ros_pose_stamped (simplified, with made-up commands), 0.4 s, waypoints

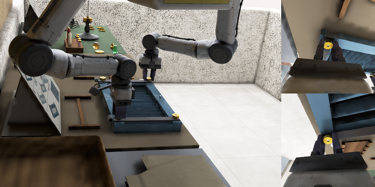R 404 -203 862, 0 0 -100, 35 94 0, 24. L 89 135 867, 0 -1 -100, 96 -27 0, 24. Base. Camera -943 767 1412, 77 -53 -36, -54 -84 9
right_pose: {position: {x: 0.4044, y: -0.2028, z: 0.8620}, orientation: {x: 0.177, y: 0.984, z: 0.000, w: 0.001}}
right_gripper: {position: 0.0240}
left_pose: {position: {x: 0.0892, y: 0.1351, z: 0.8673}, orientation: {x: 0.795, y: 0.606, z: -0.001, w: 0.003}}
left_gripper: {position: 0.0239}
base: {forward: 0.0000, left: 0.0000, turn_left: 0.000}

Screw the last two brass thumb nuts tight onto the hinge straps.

right_pose: {position: {x: 0.4054, y: -0.2031, z: 0.8629}, orientation: {x: 0.559, y: 0.829, z: -0.001, w: 0.001}}
right_gripper: {position: 0.0004}
left_pose: {position: {x: 0.0901, y: 0.1357, z: 0.8675}, orientation: {x: 0.972, y: 0.234, z: -0.001, w: 0.002}}
left_gripper: {position: 0.0000}
base: {forward: 0.0006, left: -0.0002, turn_left: 0.000}
